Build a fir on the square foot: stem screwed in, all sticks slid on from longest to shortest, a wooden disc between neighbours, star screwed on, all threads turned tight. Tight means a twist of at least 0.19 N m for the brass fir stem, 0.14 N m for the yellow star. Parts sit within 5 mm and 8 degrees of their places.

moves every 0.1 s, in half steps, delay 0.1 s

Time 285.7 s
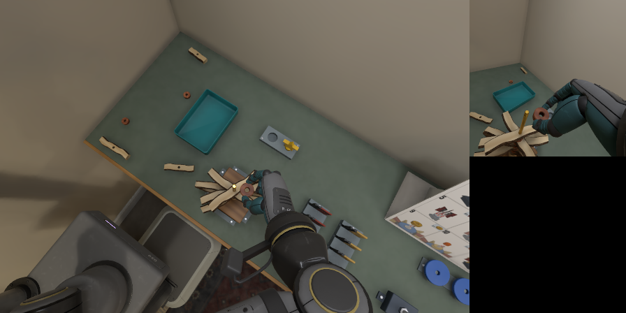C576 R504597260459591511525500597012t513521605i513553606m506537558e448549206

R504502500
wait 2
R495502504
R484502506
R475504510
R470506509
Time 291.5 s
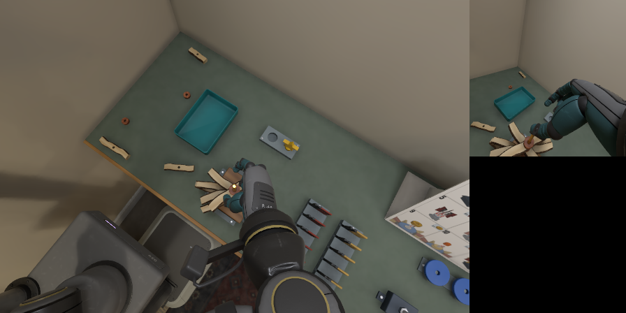C576 R494588262460591514532500595024t513514605i513565606m506536562e439545204

R368536550500508500500
R368542553500506500500
R370544554
R370544554499504502500
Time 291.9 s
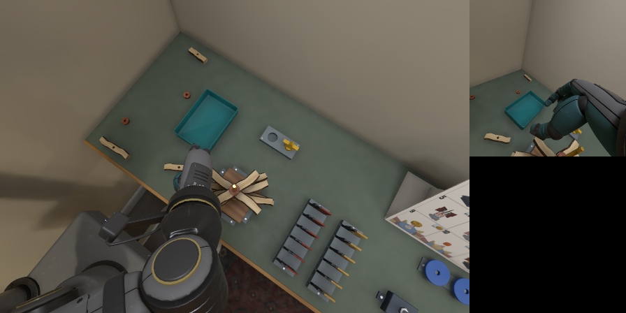C576 R473592270461591516537499593024t513514605i513565606m506536562e421541200

R371544557499504502500
R369546556499504502500
R371544557500504500500e432512473
R369544556500504500500
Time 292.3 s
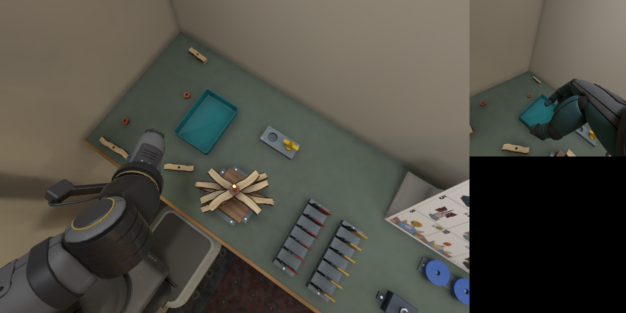C576 R452599279461591516539500592024t513514605i513565606m506536562e409542195

R372544555500506500500
R372548555
R373554554502506501500
R377564551502506501500
